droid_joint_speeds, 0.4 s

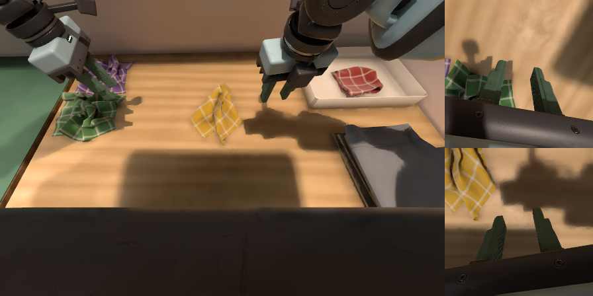R joints 131 35 -87 114 91 -91 67, 481 -116 946, 17 4 -98, 21 -98 -1, 36. L joints 125 58 -81 107 102 -89 -28, 504 261 942, 4 -24 -97, -98 -21 1, 33. Torso joints 338. Base. Head 0 62. Camera 201 0 1219, 47 0 -88, 0 -100 0

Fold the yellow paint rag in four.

[-0.04, -0.28, -0.10, -0.06, -0.02, 0.04, 0.49, 0.65, -0.01, 0.04, -0.02, 0.23, -0.15, 0.09, 0.78, 0.69, 0.000, 0.000, 0.000, 0.000, 0.00, 0.00]
